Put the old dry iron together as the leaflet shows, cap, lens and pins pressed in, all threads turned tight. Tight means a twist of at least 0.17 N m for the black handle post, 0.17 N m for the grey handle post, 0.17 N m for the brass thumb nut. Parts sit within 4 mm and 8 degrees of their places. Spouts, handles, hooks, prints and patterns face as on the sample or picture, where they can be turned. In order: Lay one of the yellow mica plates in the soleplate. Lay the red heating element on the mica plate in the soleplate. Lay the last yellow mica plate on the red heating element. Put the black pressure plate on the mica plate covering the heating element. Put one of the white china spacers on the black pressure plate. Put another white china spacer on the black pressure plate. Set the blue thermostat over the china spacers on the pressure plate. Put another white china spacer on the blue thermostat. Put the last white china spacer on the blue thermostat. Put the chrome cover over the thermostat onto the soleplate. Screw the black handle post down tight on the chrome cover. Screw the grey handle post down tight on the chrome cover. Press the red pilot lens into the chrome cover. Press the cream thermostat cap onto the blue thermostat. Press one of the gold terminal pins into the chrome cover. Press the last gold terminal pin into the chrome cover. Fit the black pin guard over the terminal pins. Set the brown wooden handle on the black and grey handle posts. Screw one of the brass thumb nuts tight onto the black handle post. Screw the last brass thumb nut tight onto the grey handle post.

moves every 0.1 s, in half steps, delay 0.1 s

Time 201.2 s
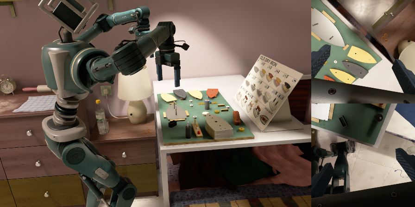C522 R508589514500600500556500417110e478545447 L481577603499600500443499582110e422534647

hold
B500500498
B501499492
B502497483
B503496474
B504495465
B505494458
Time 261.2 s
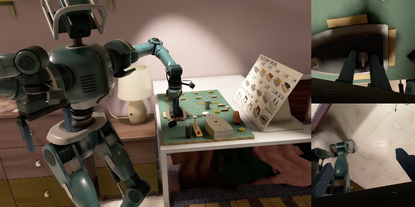C522 R425589404500600500445500417110e351545407 L517644565499600501471500404024e492569632

L512438511503498500500
L534442528503492500500
L557458544500488500500
L574478558499488501500
L582494565500488500509e492506503
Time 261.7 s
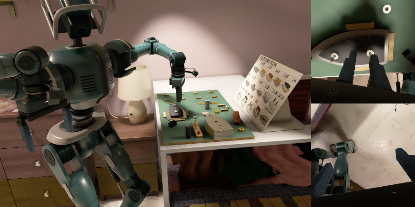C522 R425589404500600500445500417110e351545407 L523630570499600501475501403024e488569635

L585500567501488499500e500506500
L585500565500488500500e508502497
L585500565500488500500e517498491
L585506565501486499500e522498488
L585512565501486499500e528498485
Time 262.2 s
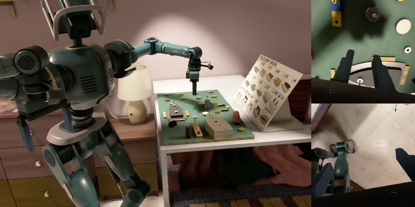C522 R425588404500600500445500417110e351545407 L546629588498600501487500401033e489569634

L576522559501488499500e530498482
L561538549501490499500e530500482
L544544532501492499500
L522538515501494499500
L507524504
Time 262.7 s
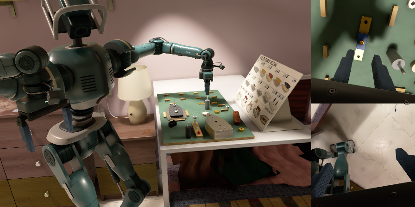C522 R425589404500600500445500417110e351545407 L563636602498600501497501400033e496569630

hold
hold
hold
L500506500
L500514500
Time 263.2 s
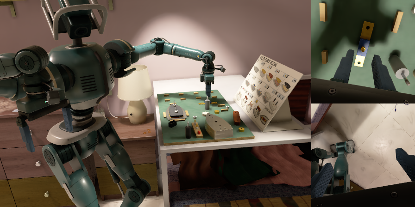C522 R425589404500600500445500417110e351545407 L564639602499600501498501400033e497569630

L500528500
L500538500
L500542500
L500538500
L501528499
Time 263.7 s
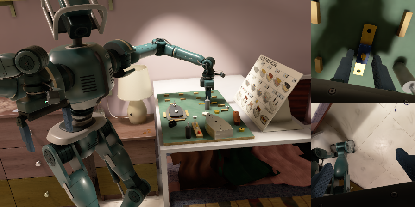C522 R425589404500600500445500417110e351545407 L564649603499600501498501400033e499570628

L500518500
L500508500
L500502500
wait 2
L500500500500500500478
hold
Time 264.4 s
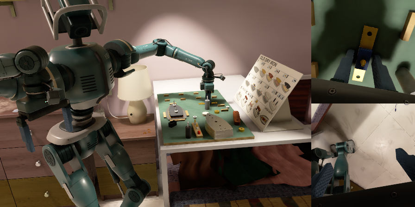C522 R425589404500600500445500417110e351545407 L564651603499600501498501400033e499570628

hold
hold
hold
hold
L500494500
L500482500500504500500
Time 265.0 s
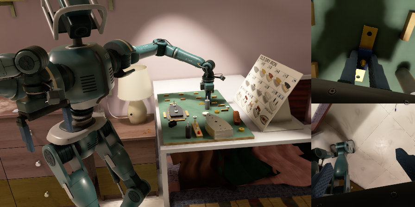C522 R425589404500600500445500417110e351545407 L564651603499600501498501400020e499570628

L499464499500512500500
L494450497500526500500
L487442493500534500500
L480442489500538500500
L473448486500538500500
